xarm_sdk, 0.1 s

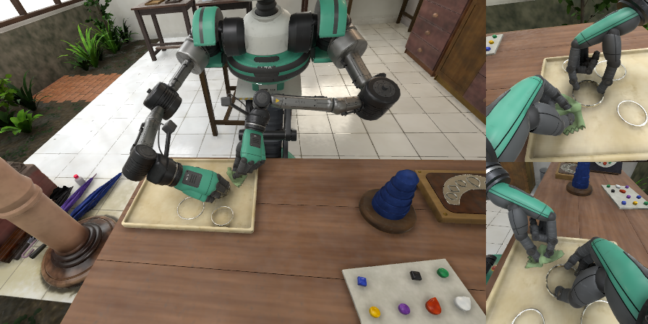R 562 -124 33, -48 12 -87, 25 97 -1, 19, tips 14 23 125, 14 71 126, 7 43 74, -10 40 66, -21 39 59. L 508 -81 24, 14 -48 -86, -96 -28 0, 0, tips 14 -43 123, 16 -59 125, 7 -45 62, -10 -43 56, -22 -42 51. Base. Camera 951 39 515, -70 -14 -70, -11 99 -9
right.set_servo_cartesian([562.1, -123.6, 32.5, -179.4, -29.8, 165.1])
right.set_gripper_position(171)
right.move_thumb(14.1, 23.1, 124.6)
right.move_index(14.2, 71.4, 125.8)
right.move_middle(6.7, 43.3, 73.7)
right.move_ring(-9.6, 40.5, 66.3)
right.move_little(-20.9, 39.3, 59.3)
left.set_servo_cartesian([507.8, -81.0, 24.2, -179.8, -30.2, -73.7])
left.set_gripper_position(0)
left.move_thumb(14.3, -42.9, 123.4)
left.move_index(15.8, -58.8, 124.8)
left.move_middle(6.7, -44.8, 62.3)
left.move_ring(-10.3, -43.2, 56.0)
left.move_little(-22.0, -41.9, 50.5)
base.move(0.0, 0.0, 0.0)

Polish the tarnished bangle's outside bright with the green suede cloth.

right.set_servo_cartesian([561.5, -124.3, 34.5, -179.3, -29.8, 154.2])
right.set_gripper_position(144)
right.move_thumb(14.9, 25.0, 124.6)
right.move_index(14.7, 69.5, 125.8)
right.move_middle(6.6, 43.4, 73.4)
right.move_ring(-9.6, 40.5, 66.4)
right.move_little(-21.1, 39.3, 58.8)
left.set_servo_cartesian([517.5, -73.2, 23.5, -179.8, -30.2, -78.5])
left.move_thumb(16.3, -52.2, 120.3)
left.move_index(17.0, -50.2, 121.7)
left.move_middle(6.6, -44.9, 62.4)
left.move_ring(-10.8, -42.6, 55.7)
left.move_little(-21.6, -41.9, 50.5)
